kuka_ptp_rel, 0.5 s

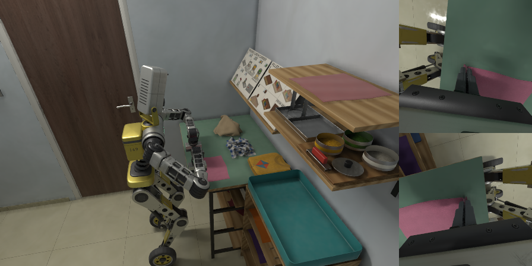R joints 63 43 -86 131 66 -91 -3, 285 -125 805, -1 0 -100, -100 1 1, 2. L joints 64 36 -87 127 66 -93 0, 293 96 805, -1 1 -100, 100 0 -1, 2. Torso joints 365. Base. Camera 158 -1208 1826, 12 84 -53, 98 -17 -5

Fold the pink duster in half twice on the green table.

R: PTP_REL {A1 4.11, A2 -0.79, A3 4.31, A4 -5.24, A5 9.33, A6 -2.50, A7 -5.04}
R: GRIP(0.0)
L: PTP_REL {A1 3.65, A2 -0.97, A3 4.33, A4 -5.32, A5 8.59, A6 -2.23, A7 -4.92}
L: GRIP(0.0)
